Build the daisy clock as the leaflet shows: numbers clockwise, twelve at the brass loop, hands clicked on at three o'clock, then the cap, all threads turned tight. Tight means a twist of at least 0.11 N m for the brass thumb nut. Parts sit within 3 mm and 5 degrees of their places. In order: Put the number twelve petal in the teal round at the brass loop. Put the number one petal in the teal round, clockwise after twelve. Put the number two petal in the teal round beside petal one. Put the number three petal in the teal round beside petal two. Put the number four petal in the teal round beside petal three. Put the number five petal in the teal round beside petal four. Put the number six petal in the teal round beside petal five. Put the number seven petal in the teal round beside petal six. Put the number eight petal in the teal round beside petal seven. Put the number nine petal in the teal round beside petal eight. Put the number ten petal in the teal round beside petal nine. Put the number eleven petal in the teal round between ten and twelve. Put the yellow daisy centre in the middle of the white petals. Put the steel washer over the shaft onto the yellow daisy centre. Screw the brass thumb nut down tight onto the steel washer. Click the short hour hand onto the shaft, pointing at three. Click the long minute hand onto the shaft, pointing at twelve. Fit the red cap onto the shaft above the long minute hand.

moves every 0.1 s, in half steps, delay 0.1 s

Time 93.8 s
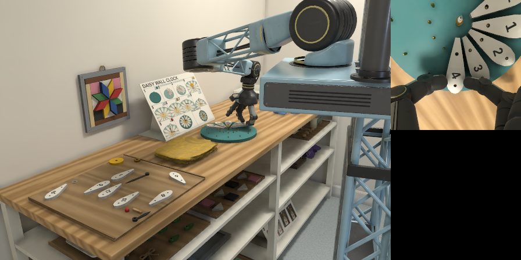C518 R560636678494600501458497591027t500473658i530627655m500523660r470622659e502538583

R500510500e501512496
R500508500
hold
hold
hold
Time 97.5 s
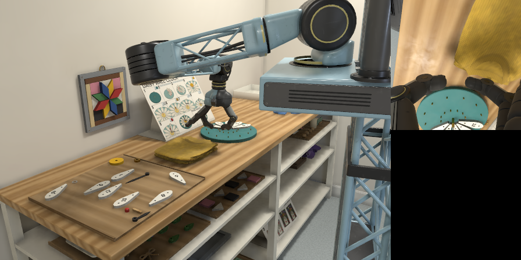C518 R519620611496600500404496527032t500471658i530625657m500527661r470622659e464535515

R432500385500452500500e494504358
R432500385500454500500e502500357
R433502387500456500500e510498357
R433502387498458498500e519498360
R433500387498460498500e528498362
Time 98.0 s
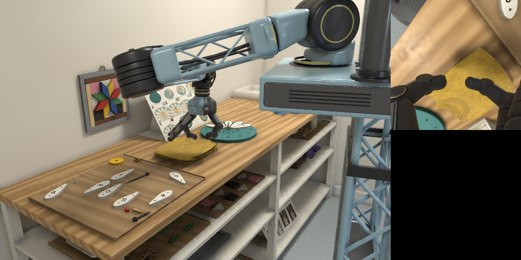C518 R502620582496600500401496486032t500471658i530625657m500527661r470622659e464536478

R433500387500462500500e536494364
R433502389500466502500e541488369
R433508389498468500500e547490376
R439522398498472500500e548498395
R452548422500480500500e542508422
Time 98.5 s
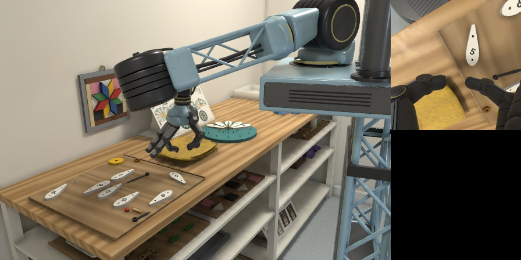C518 R484621553497600499410497456032t500471658i530625657m500527661r470622659e474535443

R469562449500488502500e519490462
R485556476498494502500e497476495
R496534493e491482508
R500516500
R500504500500500500500
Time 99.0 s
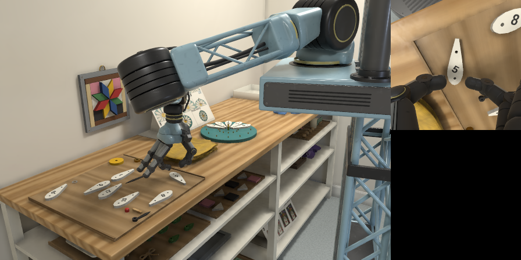C518 R479633544497600498414496449032t500471658i530625657m500527661r470622659e478533433

hold
hold
hold
R500510502t500499500
R499520504t500497500m500502500
R499528504500502500500
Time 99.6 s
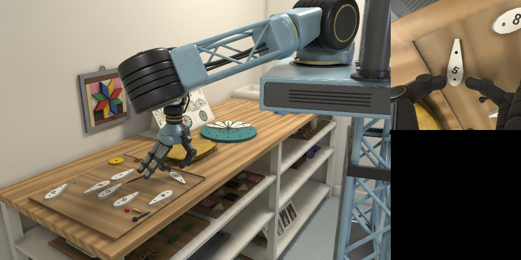C518 R479634544497600498414496449032t500471658i530625657m500527661r470622659e478533433

R498528502
R500524502m500501499
R502518502
Re504512499
R500502500
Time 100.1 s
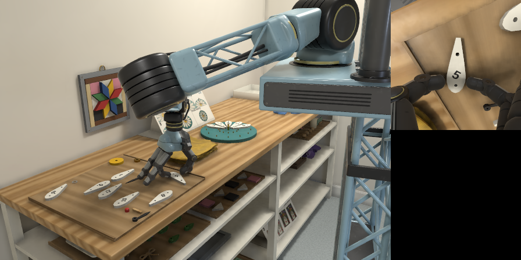C518 R478640544497600498414496449037t500469658i530625657m500529660r470622659e478536435

hold
hold
Rt500503500m500499500r500503498
Rt500506500m500495500
hold
hold
